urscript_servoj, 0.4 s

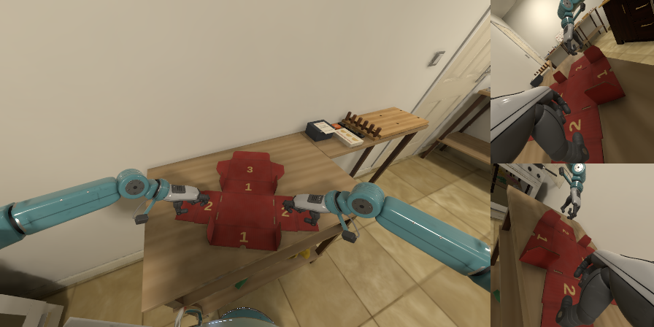R joints 40 52 -56 111 68 -48 -17, 420 -148 63, 5 9 -100, 46 88 10, 26, tips 16 19 106, 16 75 107, 6 44 75. L joints 48 63 -67 109 84 -39 -29, 422 211 63, 5 -8 -100, -45 89 -10, 26, tips 16 -18 107, 16 -75 108, 6 -44 74. Torso joints 382. Base. Camera 126 7 583, 72 6 -69, 8 -100 0
servoj([0.6937, 0.9010, -0.9768, 1.9457, 1.1922, -0.8425, -0.2952]) # right
rq_move(187) # right
set_thumb([0.016, 0.019, 0.106]) # right
set_index([0.016, 0.075, 0.107]) # right
set_middle([0.006, 0.044, 0.075]) # right
servoj([0.8443, 1.0967, -1.1739, 1.8992, 1.4746, -0.6853, -0.5114]) # left
rq_move(185) # left
set_thumb([0.016, -0.018, 0.107]) # left
set_index([0.016, -0.075, 0.108]) # left
set_middle([0.006, -0.044, 0.074]) # left
set_torso([0.382])
set_base([0.000, 0.000, 0.0000])

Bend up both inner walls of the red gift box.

servoj([0.7858, 0.8115, -0.9538, 1.4267, 1.7068, -1.0098, -1.1320]) # right
set_thumb([0.017, 0.018, 0.106]) # right
set_index([0.017, 0.076, 0.107]) # right
servoj([0.8791, 0.9126, -1.0861, 1.3058, 1.9359, -1.0232, -1.3528]) # left
rq_move(184) # left
set_thumb([0.016, -0.017, 0.107]) # left
set_index([0.016, -0.075, 0.107]) # left
set_middle([0.006, -0.044, 0.075]) # left
set_base([0.000, 0.000, 0.0001])
